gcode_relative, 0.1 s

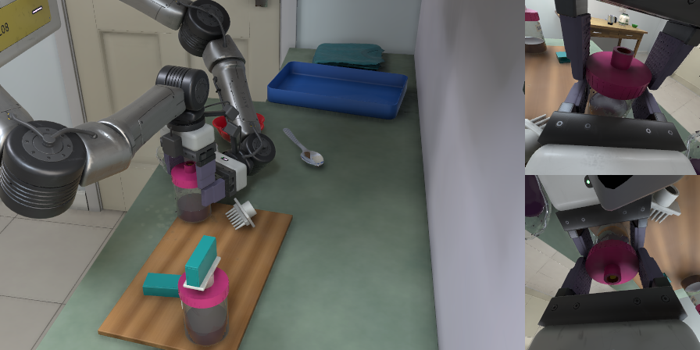R 432 -93 108, 1 0 -100, 87 -49 1, 71. L 434 -89 70, -51 -86 0, -86 51 1, 66. Base. Camera 745 -1005 690, -16 84 -53, 98 18 -1

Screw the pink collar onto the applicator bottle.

T1 G91 G1 X0.0 Y0.0 Z0.0 A0.0 B0.0 C0.0 S61.5
T2 G91 G1 X0.0 Y0.0 Z0.0 A0.0 B0.0 C0.0 S61.8
